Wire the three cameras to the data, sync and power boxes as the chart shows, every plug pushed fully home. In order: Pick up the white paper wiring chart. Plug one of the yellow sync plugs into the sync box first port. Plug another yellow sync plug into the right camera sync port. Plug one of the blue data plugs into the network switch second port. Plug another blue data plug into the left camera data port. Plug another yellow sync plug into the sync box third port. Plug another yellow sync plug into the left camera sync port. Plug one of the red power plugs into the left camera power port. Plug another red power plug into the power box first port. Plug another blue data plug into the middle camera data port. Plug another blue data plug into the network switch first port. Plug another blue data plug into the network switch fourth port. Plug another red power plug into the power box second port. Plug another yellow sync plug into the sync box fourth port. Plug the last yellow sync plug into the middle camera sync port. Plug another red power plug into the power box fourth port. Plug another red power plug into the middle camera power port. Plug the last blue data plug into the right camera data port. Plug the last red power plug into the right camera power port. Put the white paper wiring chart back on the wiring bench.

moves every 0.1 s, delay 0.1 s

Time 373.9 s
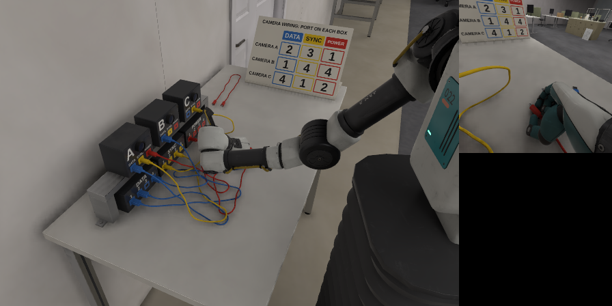C538 R505679484485586549595500531007t518530606i518560608m506544574r490540566l478539559e561620417

Rt500502499i500498498m500500498r500500498l501500499
Rt500503498i500497497m500500497r500500497l501500497
Rt501504499i501496498m500500497
Rt500502499i500497499m500500497r500500497l501500497
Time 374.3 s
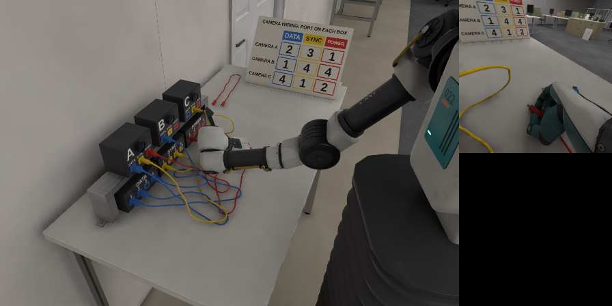C538 R505679484485586549595500531004t518532605i518558607m506544572r490540564l479539558e561620417

Rt500501500m500500497r500500497
Rm500500497l500500498
Rm500500497r500501498l500501498
hold
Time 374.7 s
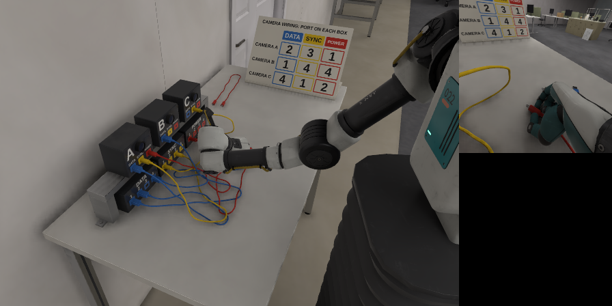C538 R505679484485586549595500531004t518533606i518558607m506544568r490540560l479540554e561620417

hold
hold
hold
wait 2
R503495499t500503499i501495499m500500499r500501499
